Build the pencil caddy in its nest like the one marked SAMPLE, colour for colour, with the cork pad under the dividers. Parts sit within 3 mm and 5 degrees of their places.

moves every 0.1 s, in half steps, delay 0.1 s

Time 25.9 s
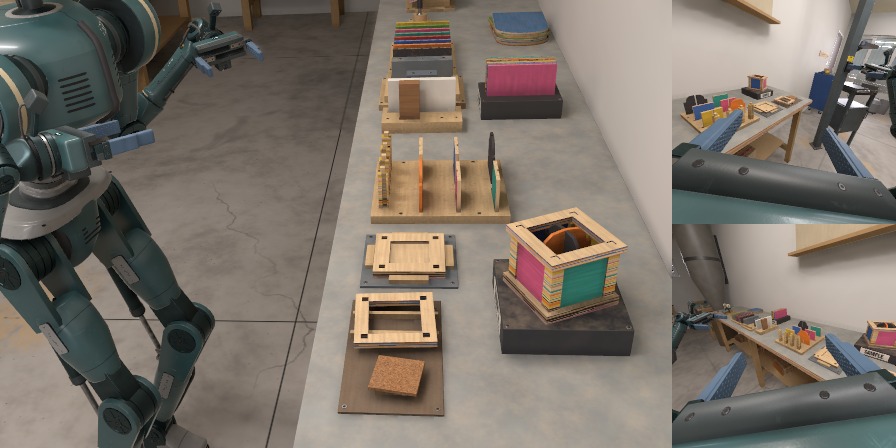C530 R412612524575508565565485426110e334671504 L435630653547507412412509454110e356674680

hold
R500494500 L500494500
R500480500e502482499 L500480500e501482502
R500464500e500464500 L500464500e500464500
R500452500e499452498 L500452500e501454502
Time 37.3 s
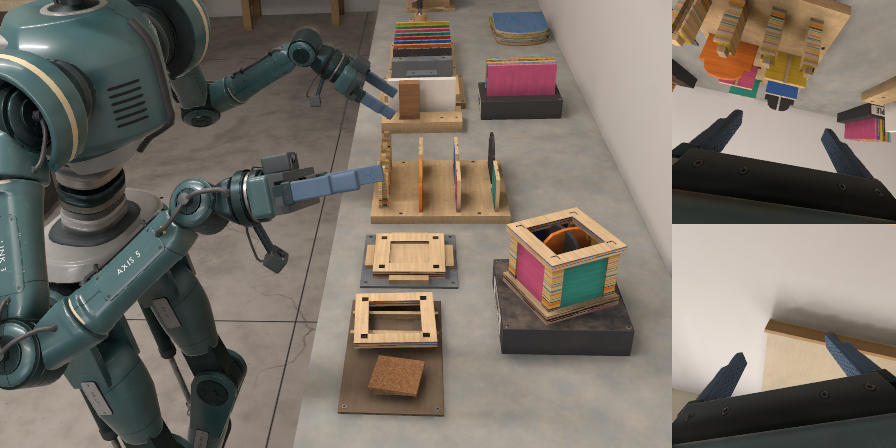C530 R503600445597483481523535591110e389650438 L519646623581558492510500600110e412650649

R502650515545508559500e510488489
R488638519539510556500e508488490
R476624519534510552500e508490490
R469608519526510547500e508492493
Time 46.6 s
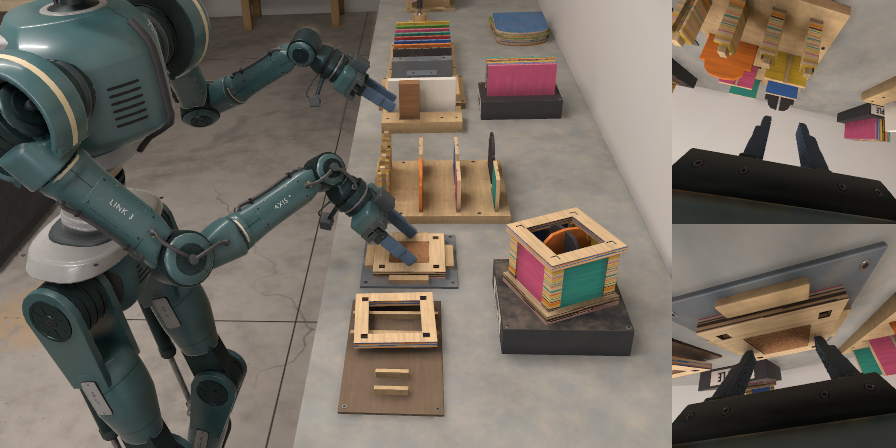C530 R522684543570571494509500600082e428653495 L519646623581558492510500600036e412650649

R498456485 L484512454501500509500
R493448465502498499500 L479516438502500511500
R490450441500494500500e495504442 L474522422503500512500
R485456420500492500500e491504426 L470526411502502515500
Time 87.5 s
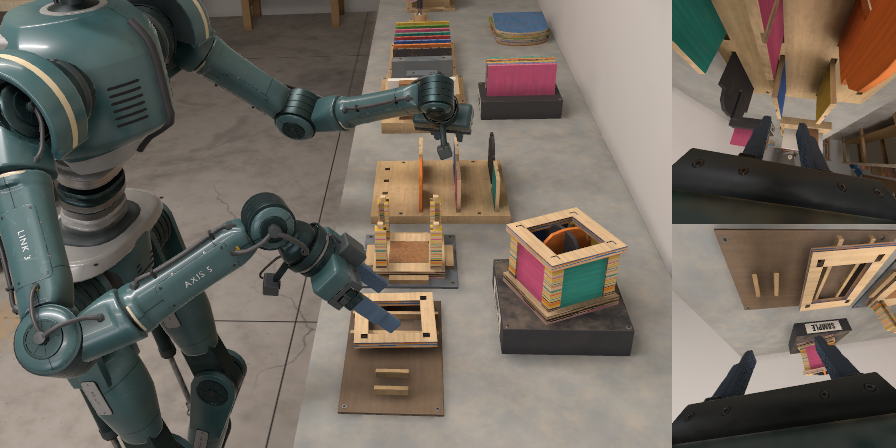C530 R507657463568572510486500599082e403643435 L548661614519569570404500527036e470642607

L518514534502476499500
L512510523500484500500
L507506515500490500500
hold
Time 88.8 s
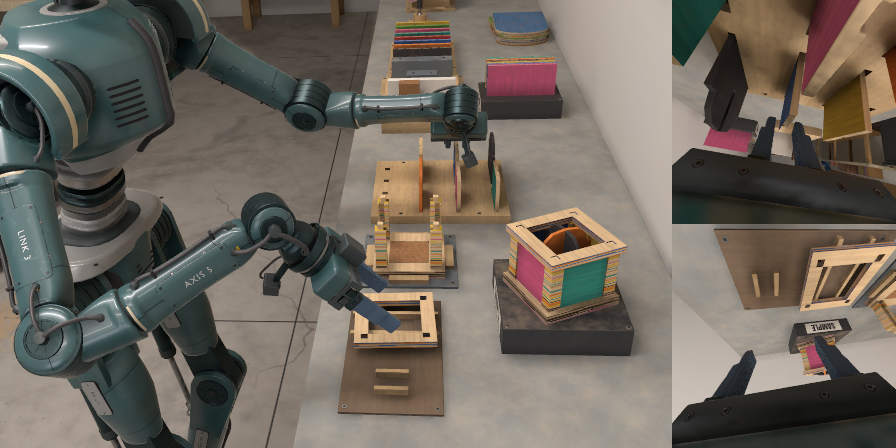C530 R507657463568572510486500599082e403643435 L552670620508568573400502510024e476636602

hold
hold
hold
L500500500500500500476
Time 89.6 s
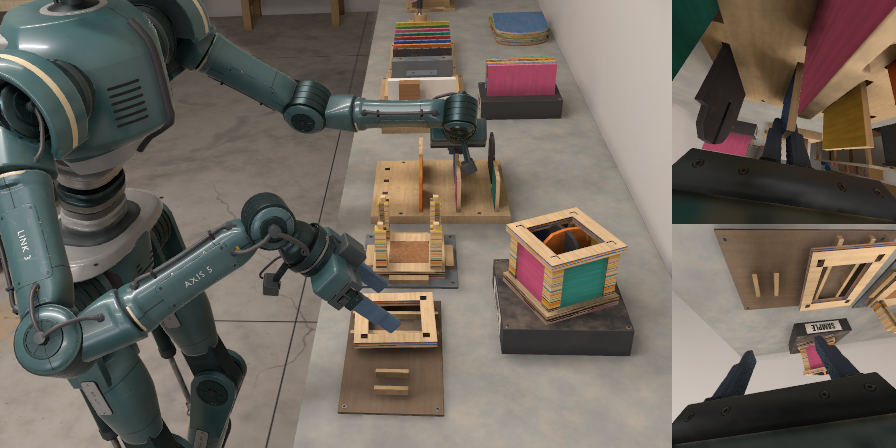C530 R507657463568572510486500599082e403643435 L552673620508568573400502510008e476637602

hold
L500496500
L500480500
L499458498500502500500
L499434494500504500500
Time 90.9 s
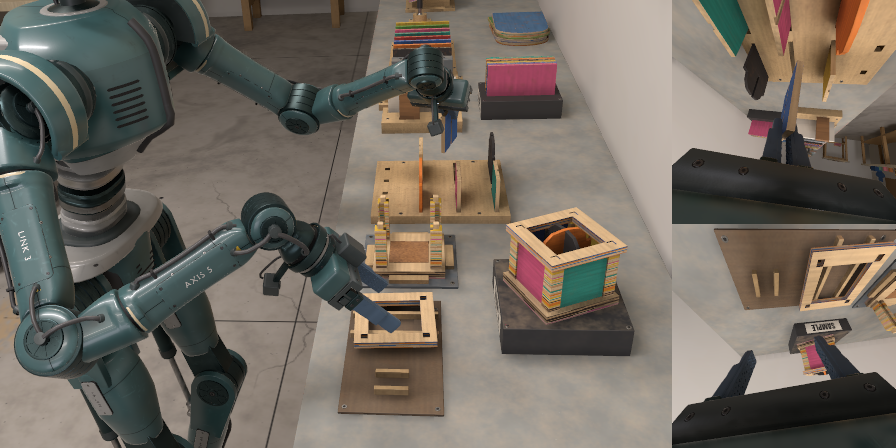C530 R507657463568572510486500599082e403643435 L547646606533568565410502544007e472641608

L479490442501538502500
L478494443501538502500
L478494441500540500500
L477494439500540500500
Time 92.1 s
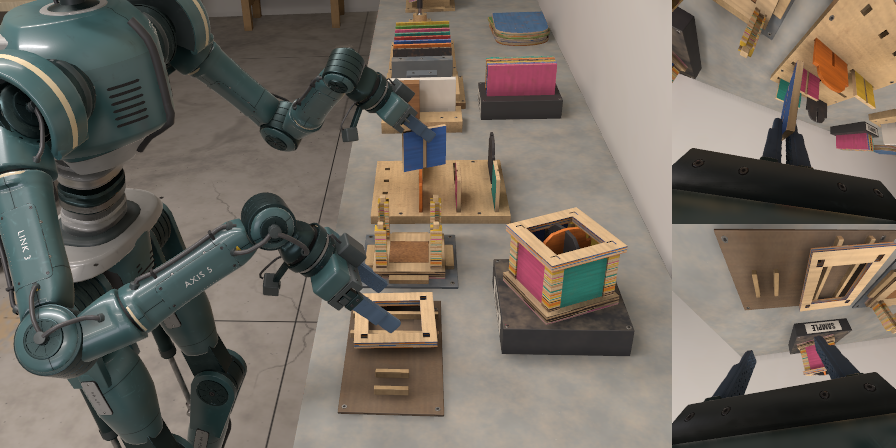C530 R507657463568572510486500599082e403643435 L531641569571568519474501596007e462650610

L474502441500538500500
L475506447500534500500
L480510456498528501500
L487514471498518501500
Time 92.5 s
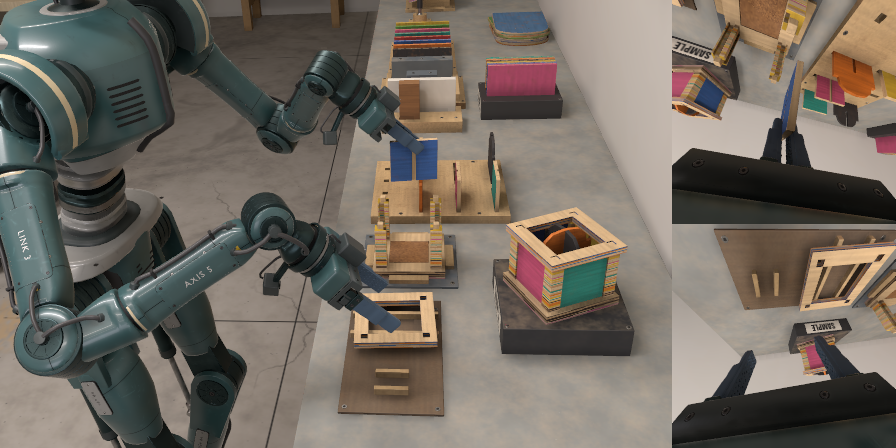C530 R507657463568572510486500599082e403643435 L526641557573568500500500600007e460651611

L492520484500510500500
L496516493
L499506498500502500500
hold
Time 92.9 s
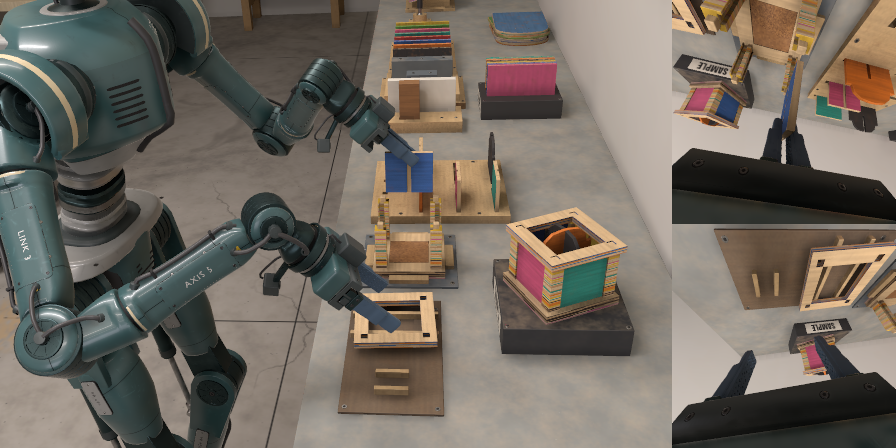C530 R507657463568572510486500599082e403643435 L524645553573568492510501600007e458653611

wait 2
L501500502
L501502502
L499506503
L498510501499500498500
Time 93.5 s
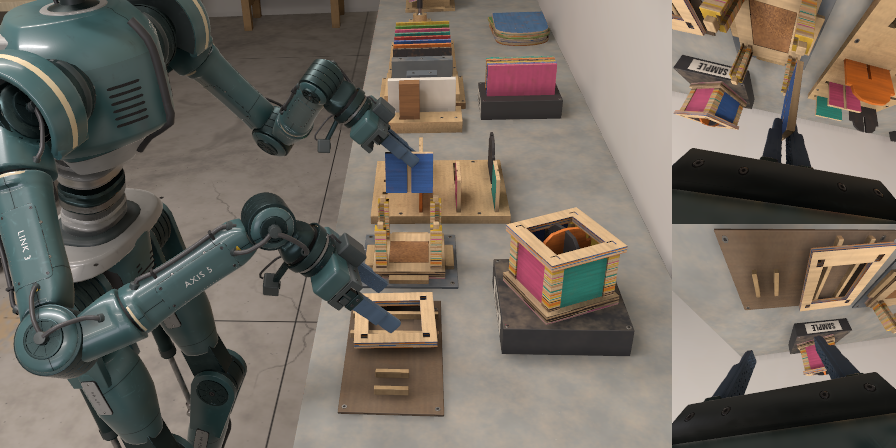C530 R507657463568572510486500599082e403643435 L524645553573568492510501599007e458653612

L500510500
L500510500
L500510500
L500510500
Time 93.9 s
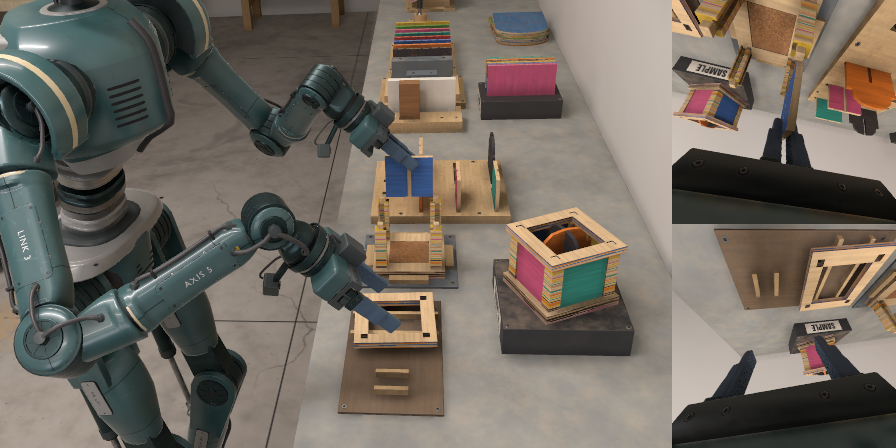C530 R507657463568572510486500599082e403643435 L524647553573568492510501599007e457654613

L500510500
L500510500
L500510500
L500510500
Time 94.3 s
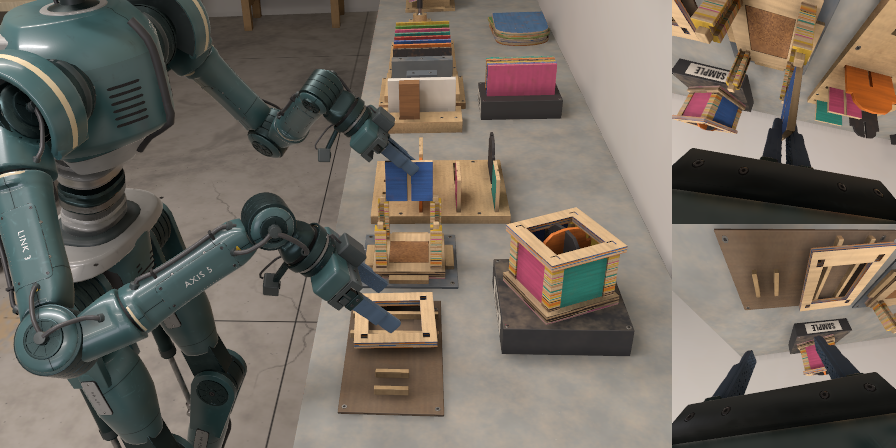C530 R507657463568572510486500599082e403643435 L524649553573568492510501599007e455654613

L500510500
L500510500
hold
hold
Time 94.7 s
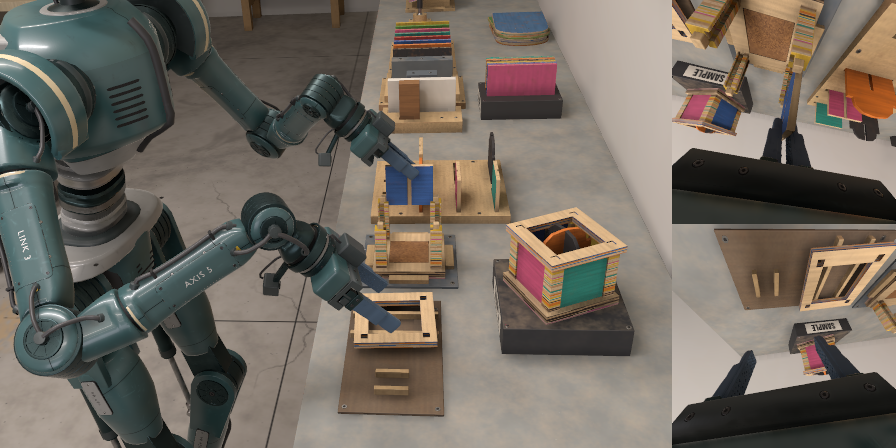C530 R507657463568572510486500599082e403643435 L524651553573568492510501599007e454655614

hold
L500518500
L498536501
L498550501e482508516
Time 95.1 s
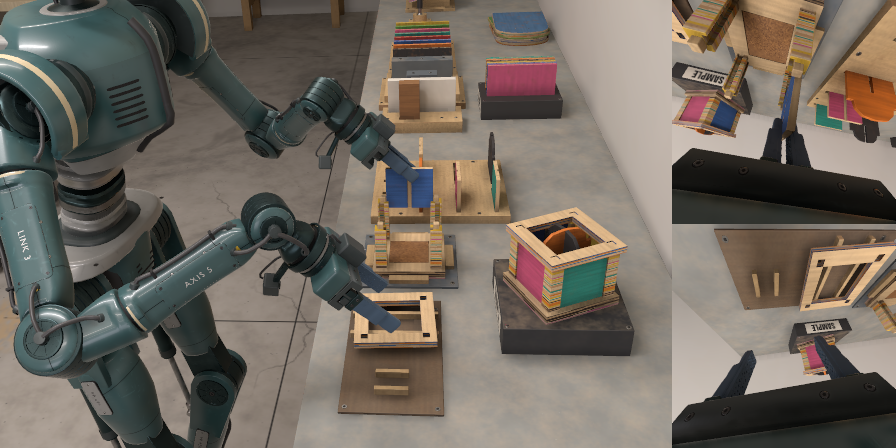C530 R507657463568572510486500599082e403643435 L524654553573568492510501599007e454655614

L498554501e482506516
L501554502
L500548500
L498536501
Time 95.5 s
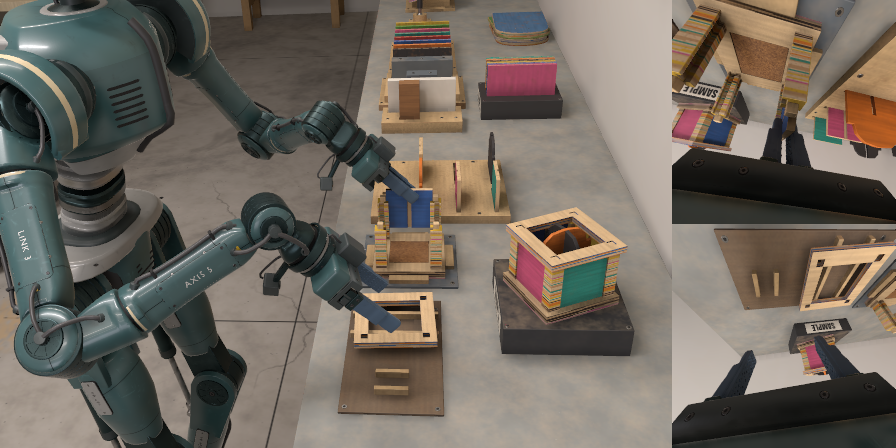C530 R507657463568572510486500599082e403643435 L524664553573568492510501599007e449657617

L498526501
L500514500
hold
hold
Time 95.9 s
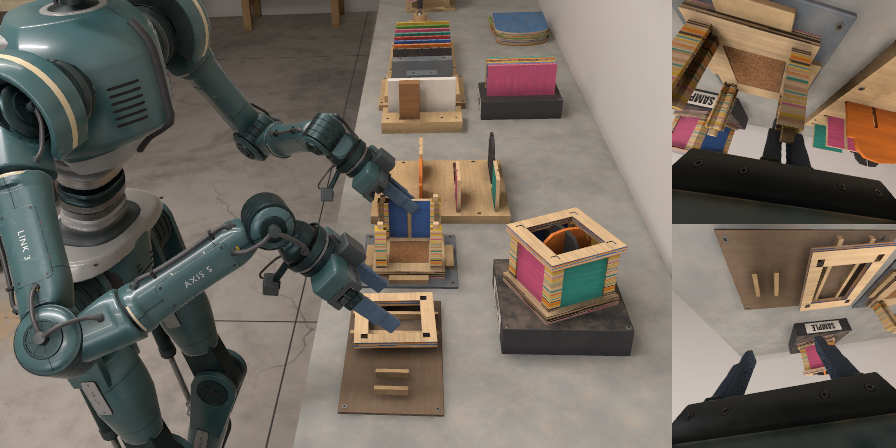C530 R507657463568572510486500599082e403643435 L524669553573567492510501599008e447658618

L500504500501500502517
hold
L500500500
hold
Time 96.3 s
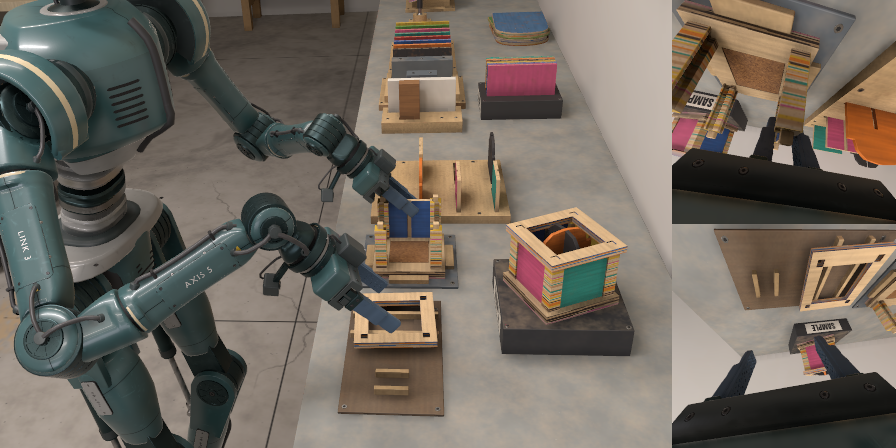C530 R507657463568572510486500599082e403643435 L524669553573568492510501599025e447658618

L500496500
L500480500
L502458499
L504434502500496500500
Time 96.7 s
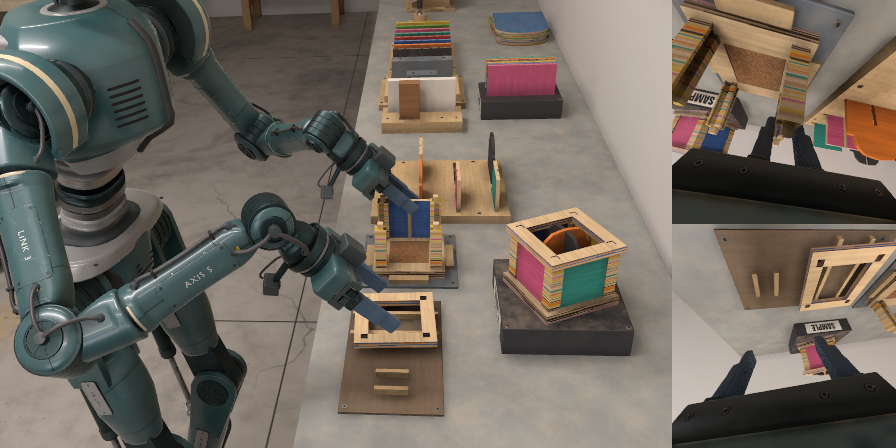C530 R507657463568572510486500599082e403643435 L524666553573568492510501599025e447658618

L507426508500490500500
L516440518500478500500
L522466529500468500500
L525486534502462499500
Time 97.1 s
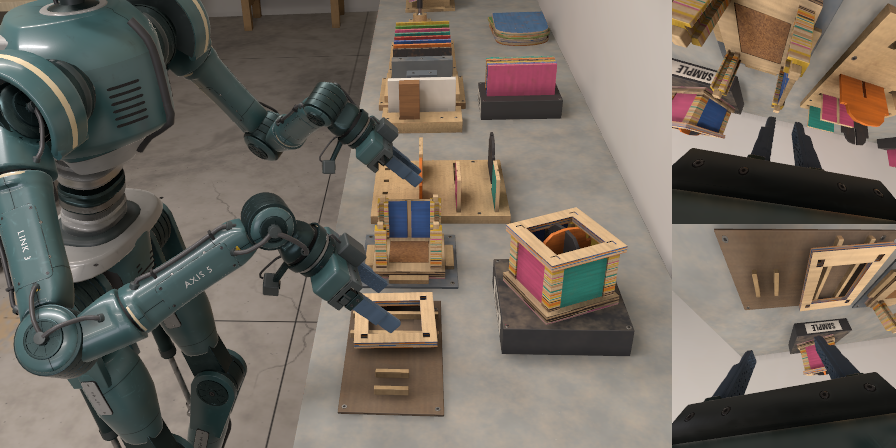C530 R507657463568572510486500599082e403643435 L526654556573568500499501600025e453656613

L525496534502460499500
L525500534500460500500
L523506535500462500500e517490478
L523508535500462500500
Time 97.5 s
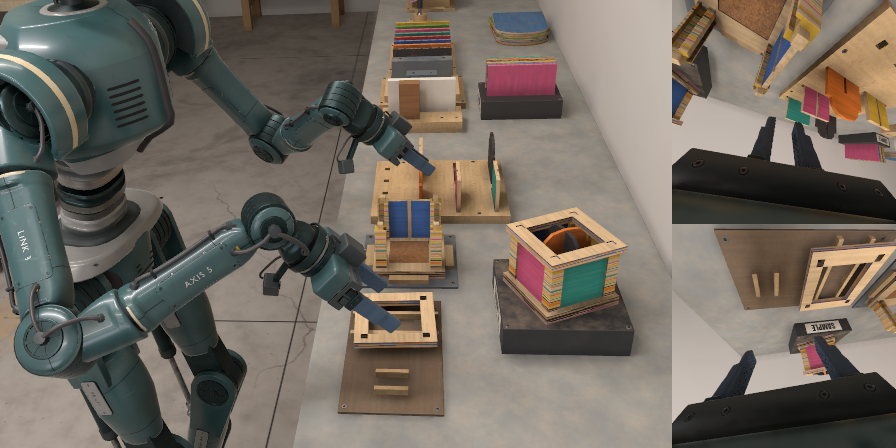C530 R507657463568572510486500599082e403643435 L531653563570568520471501596025e457655607

L523512535500462500500
L522512533500460500500
L521512534500460500500
L522510533500462500500
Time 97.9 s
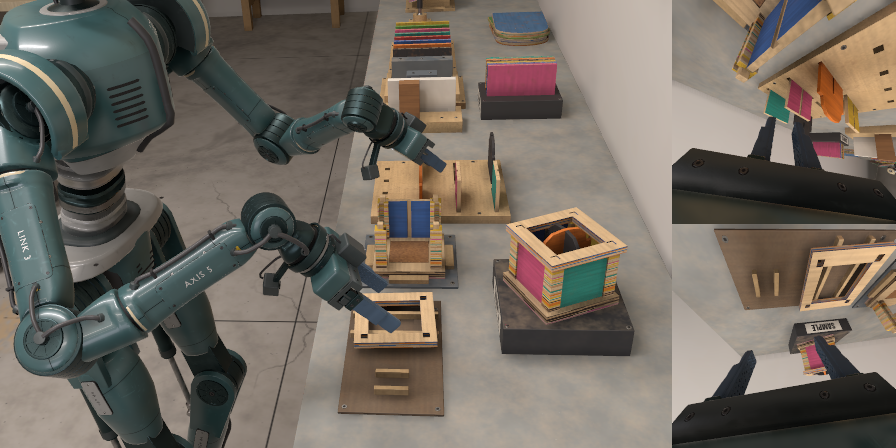C530 R507657463568572510486500599082e403643435 L536655570562568539446501584025e460653602

L520512533500462500500
L520512533500462500500
L520514533500462500500
L520512533500462500500
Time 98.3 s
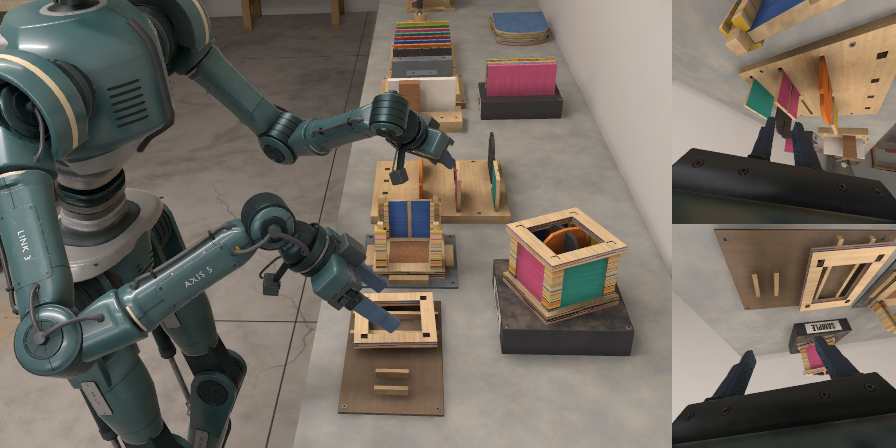C530 R507657463568572510486500599082e403643435 L540658577549568554425502566025e463650596

L519512531500462500500
L518512529500462500500
L518512529500462500500
L518512529500462500500
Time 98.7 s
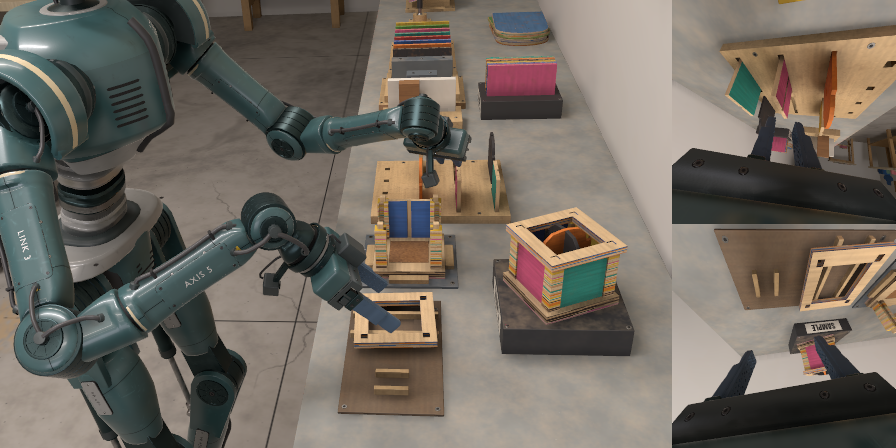C530 R507657463568572510486500599082e403643435 L544660583532568566409502542025e468645590

L518512529500462500500
L516510523500468500500
L513508518500474500500
L508506514500480500500
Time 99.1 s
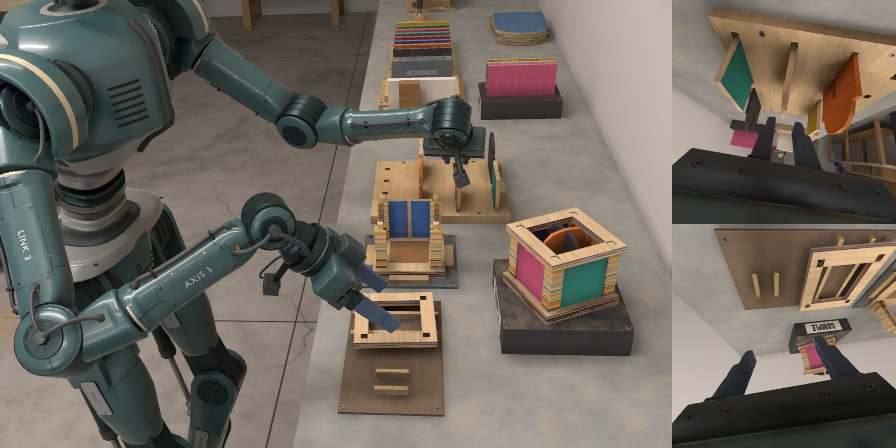C530 R507657463568572510486500599082e403643435 L548662589514568572402501518025e474637585

L504504511499486498500
hold
hold
hold
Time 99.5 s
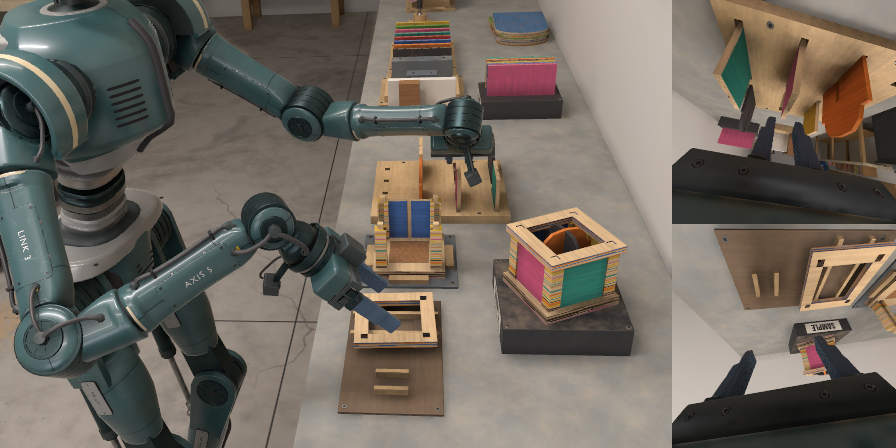C530 R507657463568572510486500599082e403643435 L549663591508569572400502510025e477632583

hold
L502514499
L500528500
L500536500
L500534500
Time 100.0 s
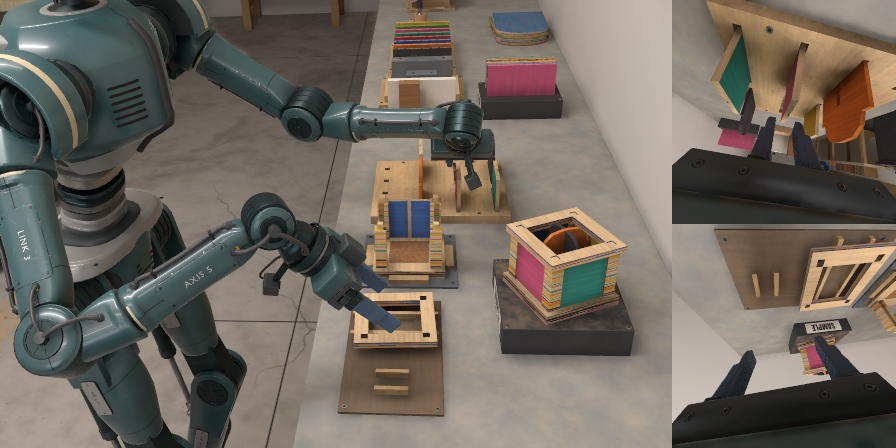C530 R507657463568572510486500599082e403643435 L549666591509569572401502510025e477633583

L499528498
L499522498500500500500
hold
hold
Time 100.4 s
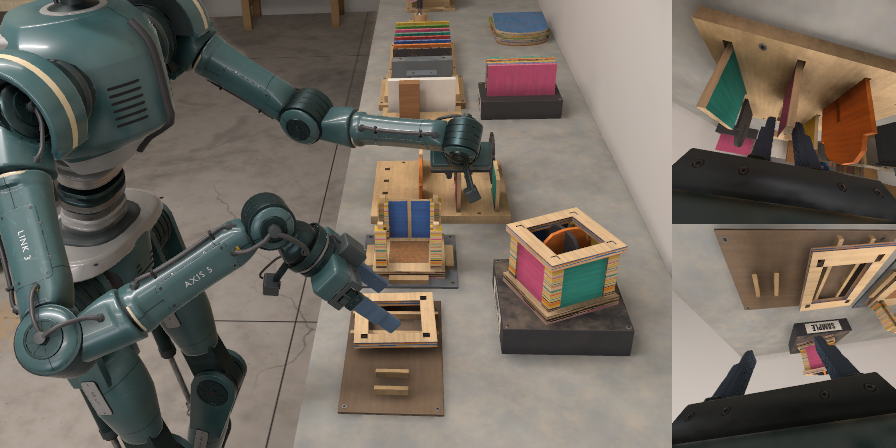C530 R507657463568572510486500599082e403643435 L549672591509568572401502510025e476633582

hold
L500500500
L500500500500500500476
hold
hold
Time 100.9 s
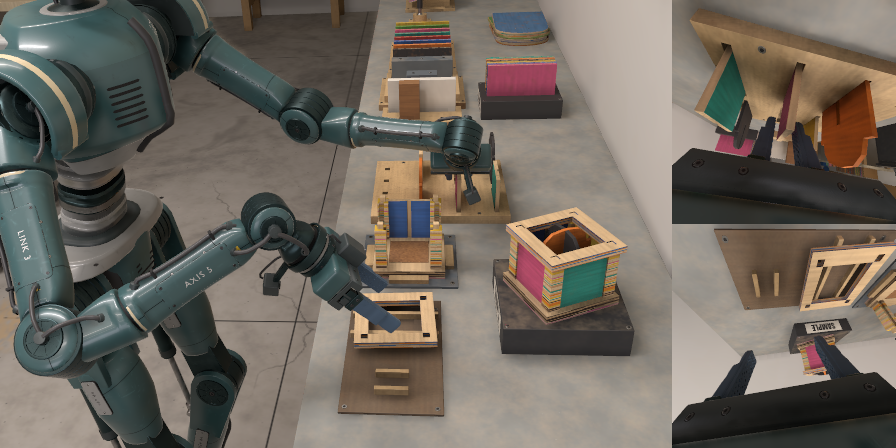C530 R507657463568572510486500599082e403643435 L549672591509568572401502510021e476633582

hold
hold
hold
L500498500
L500480500
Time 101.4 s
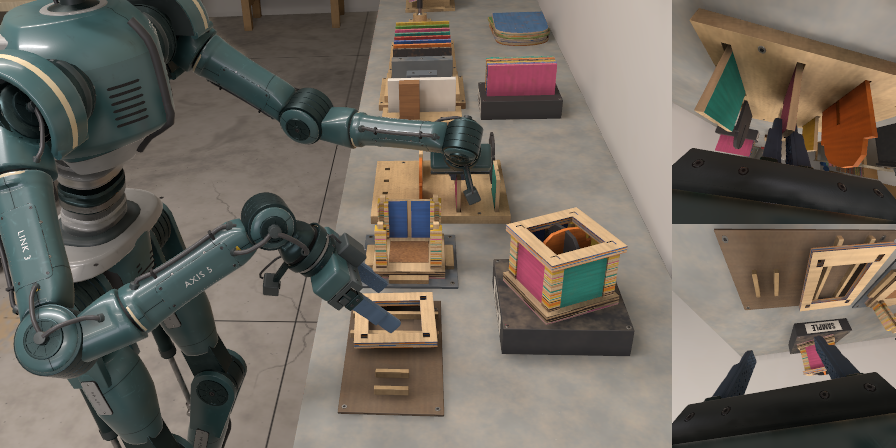C530 R507657463568572510486500599082e403643435 L549672591509568572401502510008e476633582

L500458500
L501434497500506500500
L499420494500514500500
L496422489500526500500e494518529
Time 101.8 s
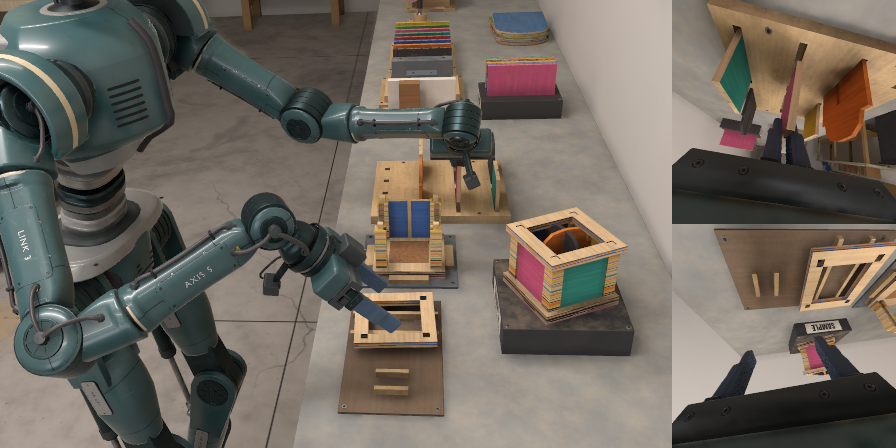C530 R507657463568572510486500599082e403643435 L549662590511569572401502513008e476633583

L492436484501534502500e489524528
L490454480501538502500e483528522
L490466480500538500500e478530518
L489474478500538500500e474534511
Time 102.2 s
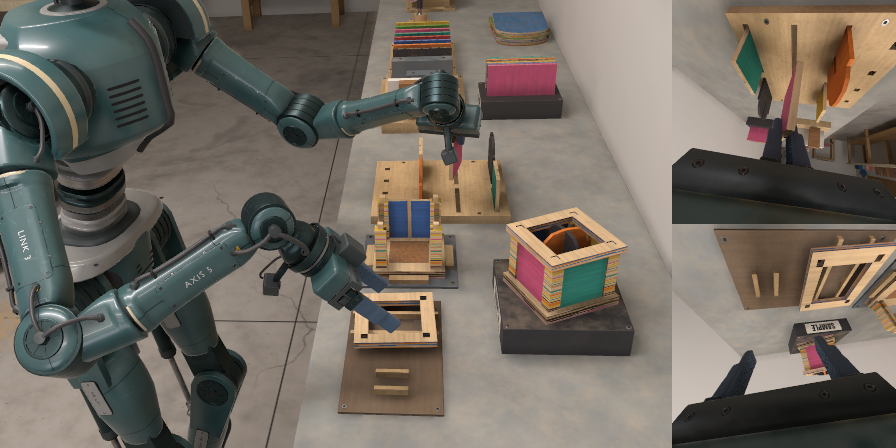C530 R507657463568572510486500599082e403643435 L547650586528569567407502537007e474638588

L489480478500538500500e468536498
L488484477502540499500e463536489
L489486478502540499500e462534488
L488490477500538500500e468530498
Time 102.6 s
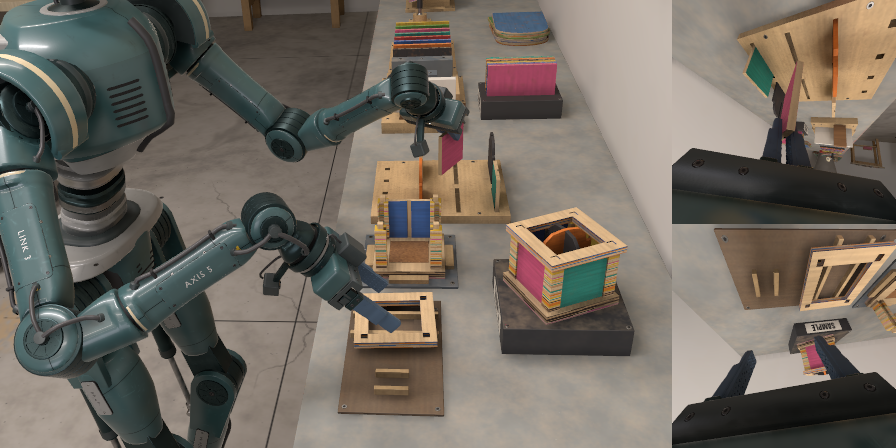C530 R507657463568572510486500599082e403643435 L545646582546569557421502561007e468645589

L489494478500538500500
L488494477500538500500
L488496477500538500500
L487496475500538500500
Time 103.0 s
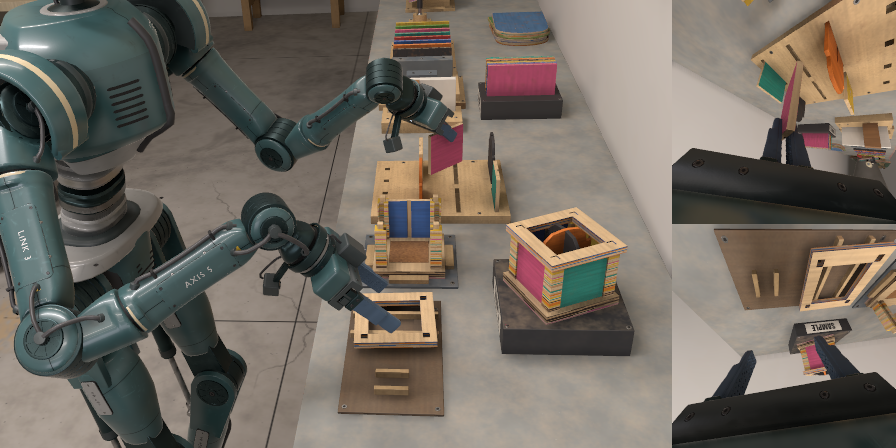C530 R507657463568572510486500599082e403643435 L542644578559569542441502580007e462651590

L486498476501540502500
L486496476500540500500
L486498476498538501500
L485498474498538501500
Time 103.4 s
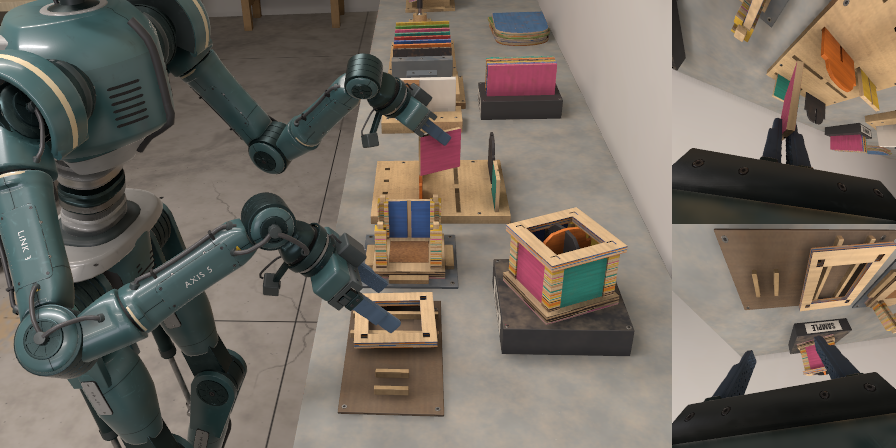C530 R507657463568572510486500599082e403643435 L539644573569568524466501594007e458655595

L483496475500538500500
L483496475500538500500
L483496475500538500500
L483498475500540500500
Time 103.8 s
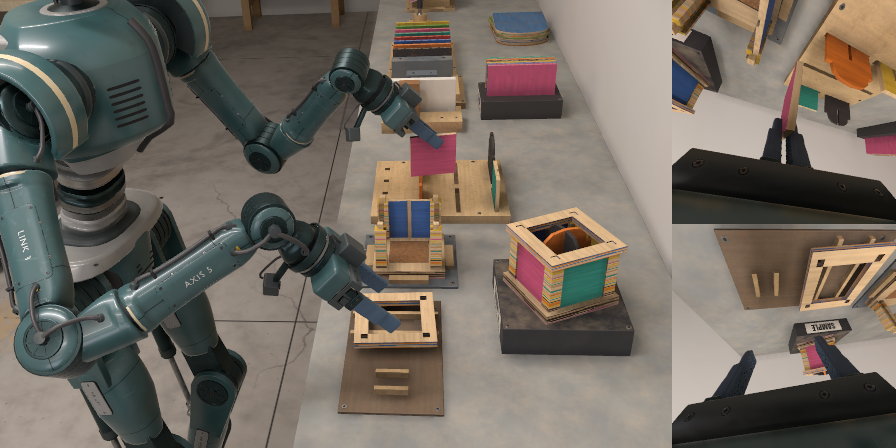C530 R507657463568572510486500599082e403643435 L535643567572569505493501600007e454657600

L483498475500540500500e497498542
L481496476498538501500e501494544
L481498476498538501500
L481496476500538500500
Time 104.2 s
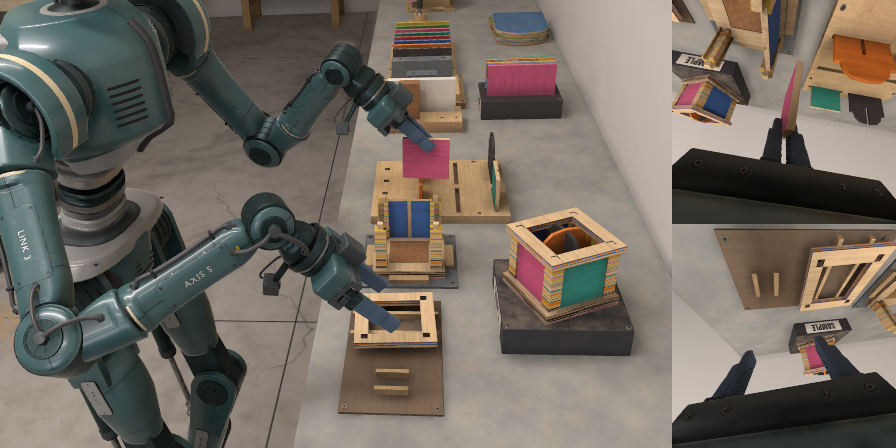C530 R507657463568572510486500599082e403643435 L532643562571569484521501598007e453657608

L481496476500538500500
L478496476500540500500
L478498476498540501500
L479496477500538500500
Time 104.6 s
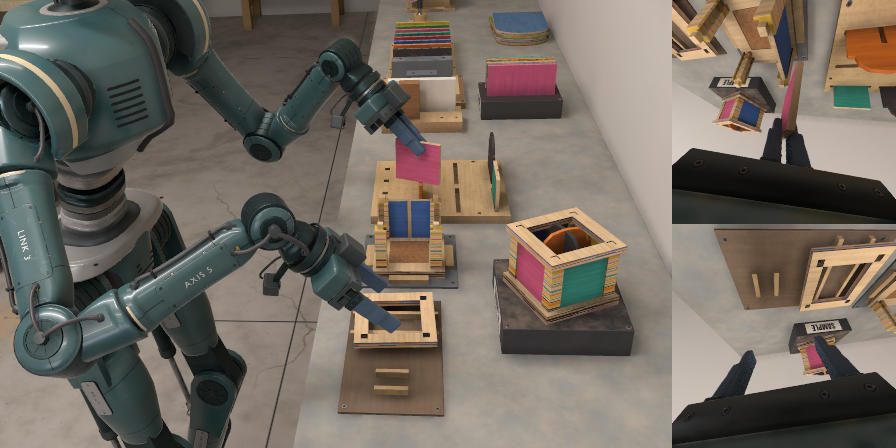C530 R507657463568572510486500599082e403643435 L527642557563569465548500588007e452656613

L479496477500538500500
L477496477500538500500
L478496478498538501500
L478496478498538501500
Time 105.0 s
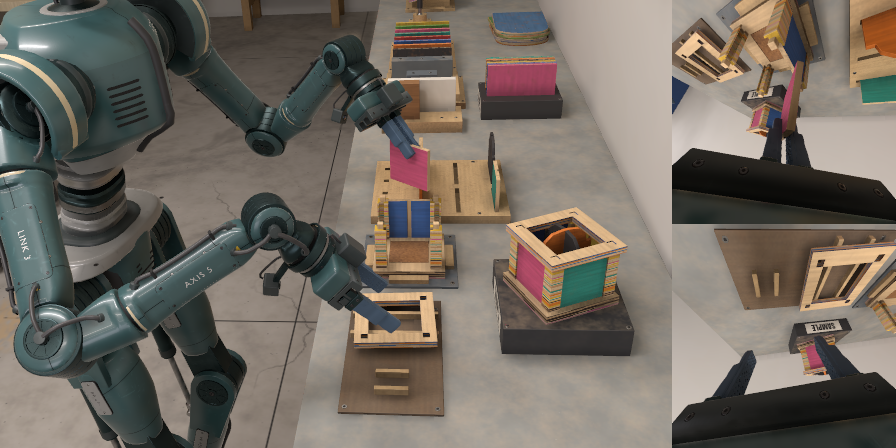C530 R507657463568572510486500599082e403643435 L523642552551569449570500571007e453655616

L478498478500540500500
L476498479499540498500
L475498478499538498500
L476498479500538500500
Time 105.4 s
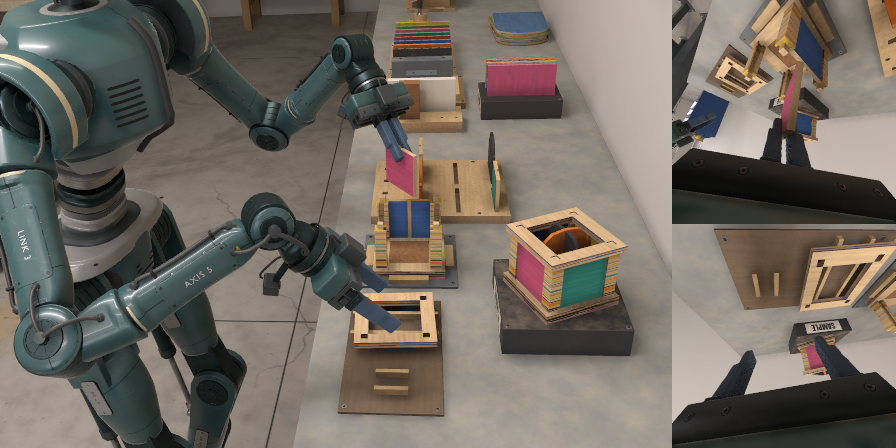C530 R507657463568572510486500599082e403643435 L518641548535569437588500548007e455653619

L476500479500538500500
L476500479500538500500
L474500481500538500500
L475502482500540500500
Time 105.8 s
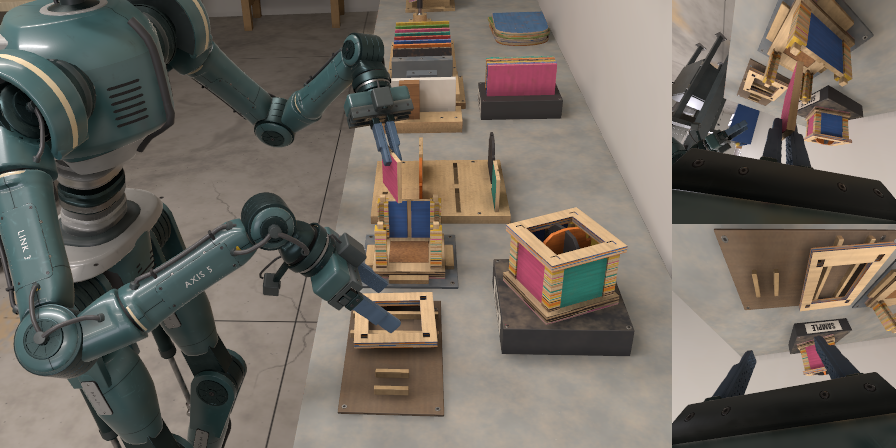C530 R507657463568572510486500599082e403643435 L513641543517569430597499522007e458651619

L475504482500538500500
L479508485500534500500
L483510487498526501500
L488514491498518501500
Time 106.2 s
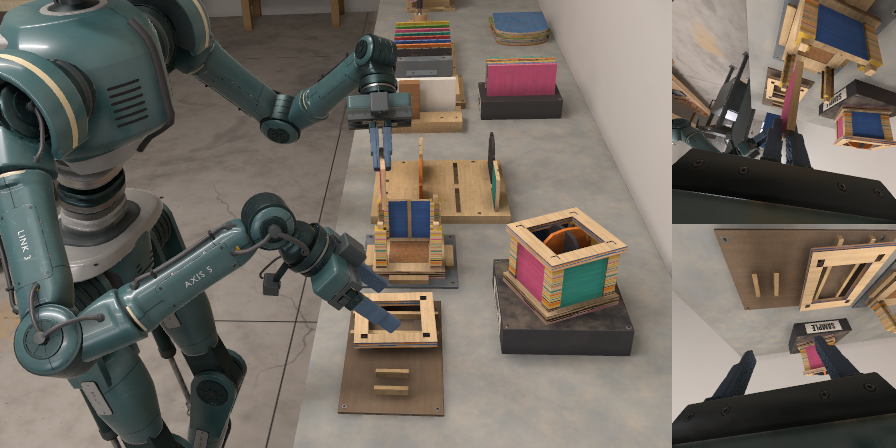C530 R507657463568572510486500599082e403643435 L508643540498570428600499496007e461649618

L492516495500512500500e495506491
L496512498
L500506500
hold
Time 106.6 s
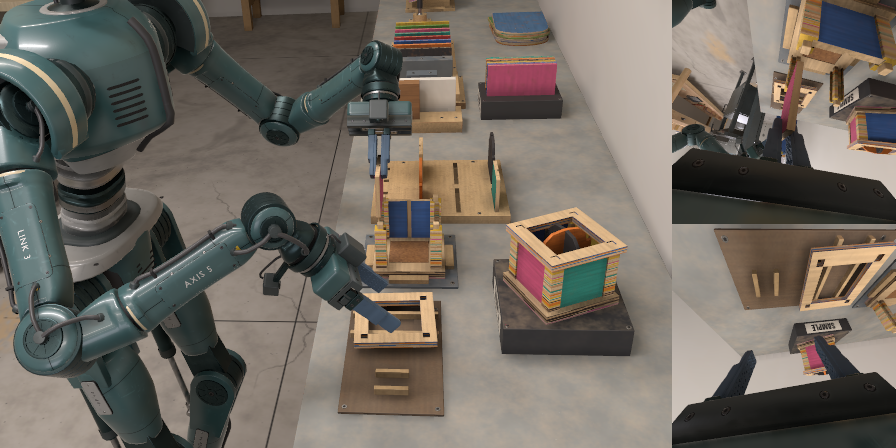C530 R507657463568572510486500599082e403643435 L506645539492570429599500489007e461649616

hold
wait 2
L499504503501498497500
L499506503
L499508503
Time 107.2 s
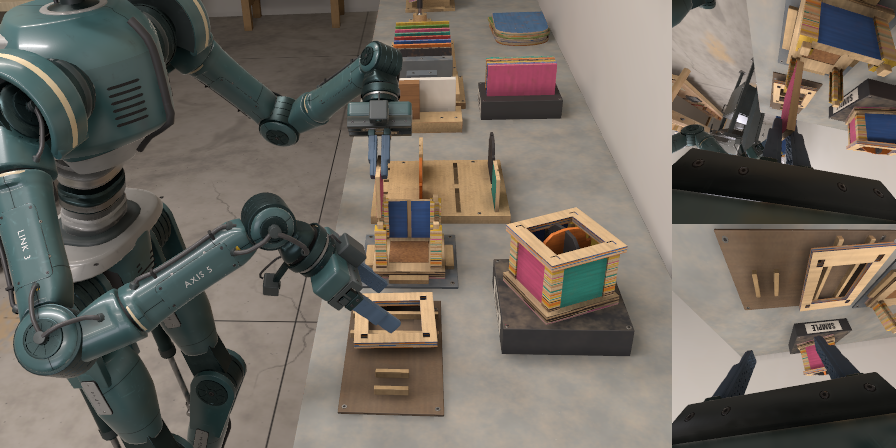C530 R507657463568572510486500599082e403643435 L507646539493570429599499489007e461650616

L500510500
L500512500
L500510500
L500510500
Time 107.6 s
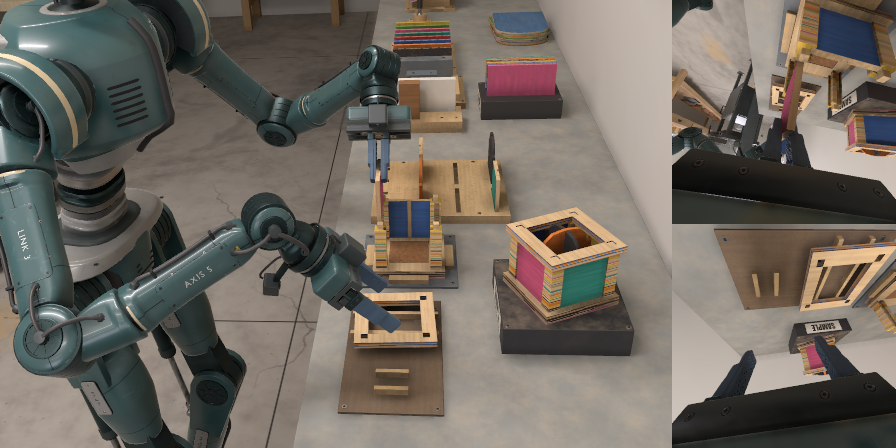C530 R507657463568572510486500599082e403643435 L506648540494570429599499490007e459650617

L500510500
L500510500
L500510500
L500512500
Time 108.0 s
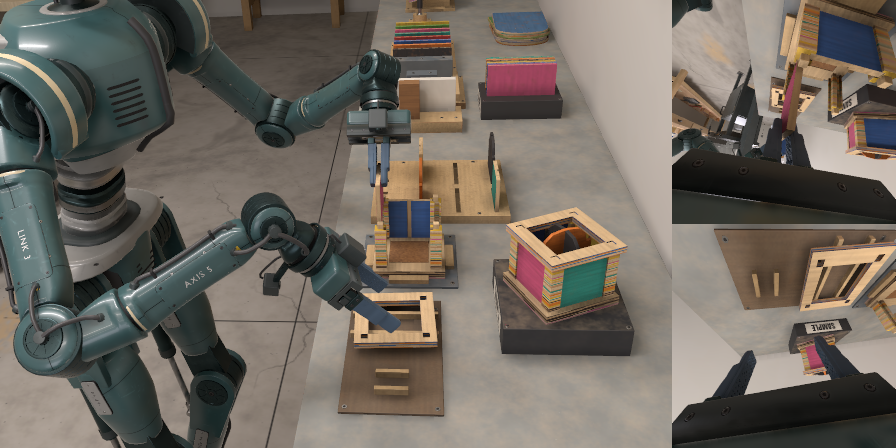C530 R507657463568572510486500599082e403643435 L506650540494570429599499490007e458651617

L500510500
L500510500
hold
hold
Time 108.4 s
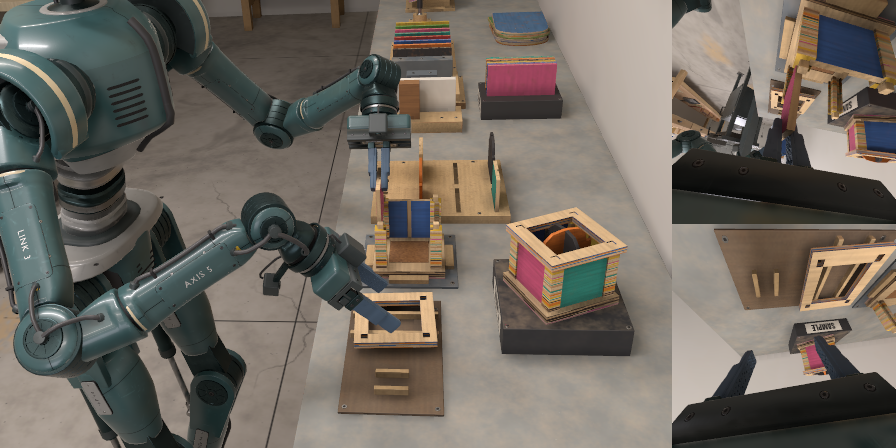C530 R507657463568572510486500599082e403643435 L506652539494570429599499490007e458652617

hold
L500516500
L500536500
L500552500
